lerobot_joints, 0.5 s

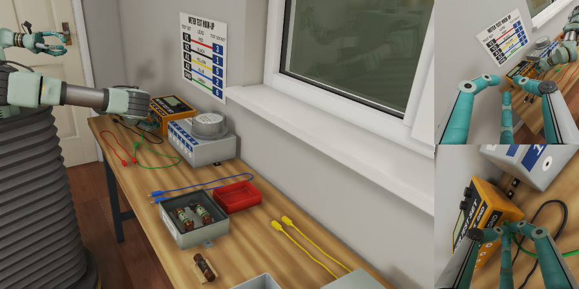R joints 72 27 -101 109 52 -115 -34, 595 -147 812, 79 -25 -55, -53 16 -83, 3, tips 0 -4 142, 12 6 145, -11 6 145. L joints 12 66 11 136 -101 48 -104, 440 234 1107, 67 -73 -14, -74 -67 0, 28, tips 0 22 147, 19 -11 146, -19 -11 146. Torso joints 298. Base. Camera -245 -1243 1397, 67 59 -45, 66 -75 0
{"right_j1.pos": 72.5, "right_j2.pos": 27.1, "right_j3.pos": -101.4, "right_j4.pos": 109.4, "right_j5.pos": 52.5, "right_j6.pos": -115.4, "right_j7.pos": -33.8, "right_grip.pos": 2, "right_thumb_x.pos": 0.0, "right_thumb_y.pos": -4.0, "right_thumb_z.pos": 142.0, "right_index_x.pos": 11.6, "right_index_y.pos": 5.9, "right_index_z.pos": 145.2, "right_middle_x.pos": -10.9, "right_middle_y.pos": 5.5, "right_middle_z.pos": 145.0, "left_j1.pos": 12.3, "left_j2.pos": 66.2, "left_j3.pos": 11.1, "left_j4.pos": 136.2, "left_j5.pos": -100.9, "left_j6.pos": 48.4, "left_j7.pos": -104.1, "left_grip.pos": 20, "left_thumb_x.pos": 0.0, "left_thumb_y.pos": 22.1, "left_thumb_z.pos": 146.8, "left_index_x.pos": 19.3, "left_index_y.pos": -10.8, "left_index_z.pos": 146.4, "left_middle_x.pos": -19.3, "left_middle_y.pos": -10.8, "left_middle_z.pos": 146.4, "t1.pos": 297.9, "forward.pos": 0.0, "left.pos": 0.0, "turn_left.pos": 0.0}

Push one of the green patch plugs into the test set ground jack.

{"right_j1.pos": 73.0, "right_j2.pos": 27.3, "right_j3.pos": -101.6, "right_j4.pos": 107.2, "right_j5.pos": 50.9, "right_j6.pos": -112.2, "right_j7.pos": -35.9, "right_grip.pos": 3, "right_thumb_x.pos": 1.0, "right_thumb_y.pos": -1.5, "right_thumb_z.pos": 140.8, "right_index_x.pos": -15.1, "right_index_y.pos": -1.0, "right_index_z.pos": 128.3, "right_middle_x.pos": 14.2, "right_middle_y.pos": -2.4, "right_middle_z.pos": 129.1, "left_j1.pos": 13.0, "left_j2.pos": 66.2, "left_j3.pos": 10.3, "left_j4.pos": 136.0, "left_j5.pos": -101.0, "left_j6.pos": 48.3, "left_j7.pos": -104.1, "left_grip.pos": 20, "left_thumb_x.pos": 0.0, "left_thumb_y.pos": 22.2, "left_thumb_z.pos": 147.1, "left_index_x.pos": 19.5, "left_index_y.pos": -10.6, "left_index_z.pos": 146.9, "left_middle_x.pos": -19.5, "left_middle_y.pos": -10.6, "left_middle_z.pos": 147.0, "t1.pos": 297.9, "forward.pos": 0.2, "left.pos": 0.2, "turn_left.pos": 0.0}
